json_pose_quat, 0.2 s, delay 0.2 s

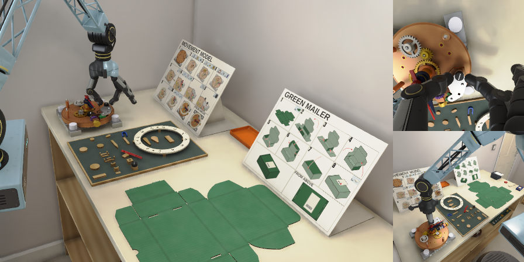R 456 566 85, 0 1 -100, 100 -5 -1, 22, tips 0 -22 175, 30 109 168, 0 23 178, -30 111 168. Base. Camera 290 -1028 804, 29 83 -47, 95 -31 5
{"arm": {"position": [0.456, 0.566, 0.085], "rotation": [0.004, -0.726, -0.688, 0.000], "gripper": 0.022, "thumb": [0.000, -0.022, 0.175], "index": [0.030, 0.109, 0.168], "middle": [0.000, 0.023, 0.178], "ring": [-0.030, 0.111, 0.168]}, "base": [0.000, 0.000, 0.000]}

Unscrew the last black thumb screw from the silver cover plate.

{"arm": {"position": [0.457, 0.568, 0.085], "rotation": [0.003, -0.930, -0.367, 0.000], "gripper": 0.012, "thumb": [0.000, -0.020, 0.176], "index": [0.030, 0.124, 0.157], "middle": [0.000, 0.014, 0.179], "ring": [-0.030, 0.125, 0.157]}}
